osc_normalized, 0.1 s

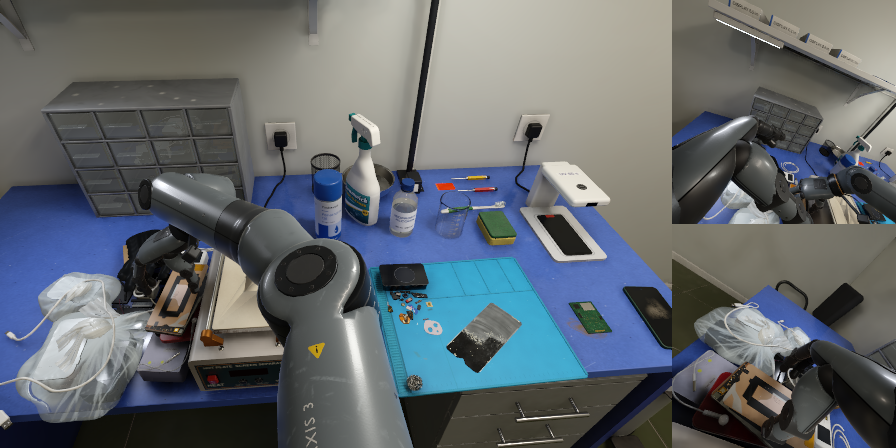R 665 64 97, -4 0 -100, 14 99 0, 70, tips 17 3 124, 27 89 125, 6 90 125, -13 40 67. L 578 245 392, 20 -82 -54, -96 -28 5, 96, tips 17 13 122, 29 -106 124, 6 -107 125, -18 -107 121. Camera 174 -203 659, 75 -6 -66, -8 -100 1

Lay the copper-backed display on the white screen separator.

[0.002, 0.000, -0.006, 0.000, 0.000, 0.000, -0.46, 0.000, 0.000, 0.000, 0.000, 0.000, 0.000, 0.000, 0.000, 0.000, 0.000, 0.000, 0.000, 0.000, 0.000, 0.000, 0.000, 0.000, 0.000, -1.00, 0.000, 0.000, 0.000, 0.000, 0.000, 0.000, 0.000, 0.000, 0.000, 0.000, 0.000, 0.000]
